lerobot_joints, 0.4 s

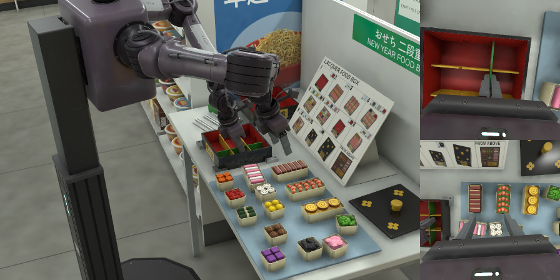R joints 103 71 -122 125 -60 -23 -37, 429 -286 175, 32 -3 -95, -8 -100 0, 63. L joints 84 0 -127 88 -49 -22 -13, 441 -30 32, 30 -4 -95, -18 -98 -1, 2. Torso joints 785. Base. Camera -360 -1399 980, 39 78 -50, 88 -48 -6
{"right_j1.pos": 102.9, "right_j2.pos": 71.0, "right_j3.pos": -122.0, "right_j4.pos": 125.1, "right_j5.pos": -60.1, "right_j6.pos": -23.4, "right_j7.pos": -36.9, "right_grip.pos": 57, "left_j1.pos": 84.0, "left_j2.pos": 0.4, "left_j3.pos": -127.3, "left_j4.pos": 87.8, "left_j5.pos": -49.1, "left_j6.pos": -22.1, "left_j7.pos": -13.3, "left_grip.pos": 2, "t1.pos": 784.7, "forward.pos": 0.0, "left.pos": 0.0, "turn_left.pos": 0.0}

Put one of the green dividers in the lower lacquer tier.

{"right_j1.pos": 102.9, "right_j2.pos": 70.9, "right_j3.pos": -122.0, "right_j4.pos": 125.0, "right_j5.pos": -60.0, "right_j6.pos": -23.3, "right_j7.pos": -36.9, "right_grip.pos": 57, "left_j1.pos": 83.8, "left_j2.pos": 0.3, "left_j3.pos": -127.3, "left_j4.pos": 87.3, "left_j5.pos": -48.9, "left_j6.pos": -21.8, "left_j7.pos": -13.5, "left_grip.pos": 22, "t1.pos": 784.6, "forward.pos": -0.1, "left.pos": -0.1, "turn_left.pos": 0.0}
